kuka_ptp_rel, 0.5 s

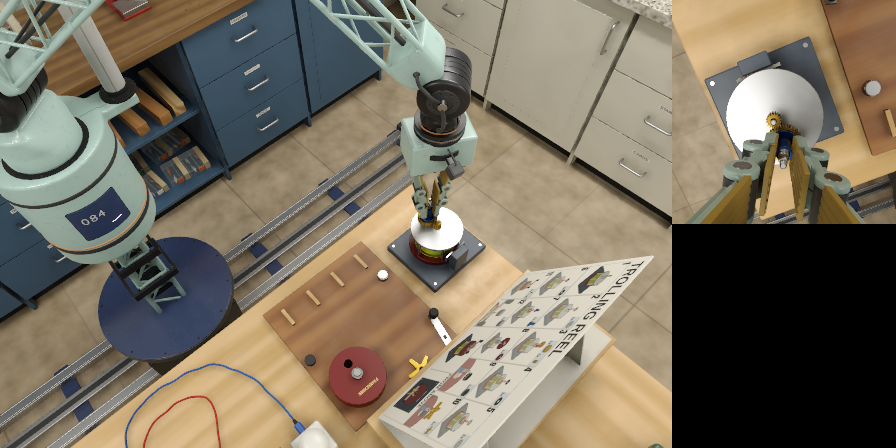R joints -39 49 88 0 42 69, 708 551 142, 0 1 -100, -50 -87 -1, 15. Torso joints 234. Camera 1101 29 1056, -45 31 -83, 65 75 -7

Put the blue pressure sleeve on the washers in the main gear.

PTP_REL {A1 0.00, A2 0.06, A3 -0.22, A4 0.04, A5 0.35, A6 -0.01}
GRIP(24.9)
